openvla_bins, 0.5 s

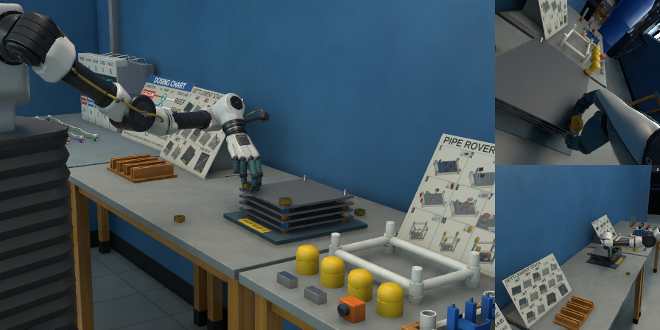R 5 51 2075, 0 97 23, 41 21 -89, 51, tips 15 15 124, 23 79 125, 6 82 125, -10 41 63, -22 40 57. Base. Camera 615, 0 -98 -22

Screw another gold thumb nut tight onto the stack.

127 114 125 128 124 128 129 128 128 128 128 128 128 128 128 128 128 128 130 128 128 129 128 128 128
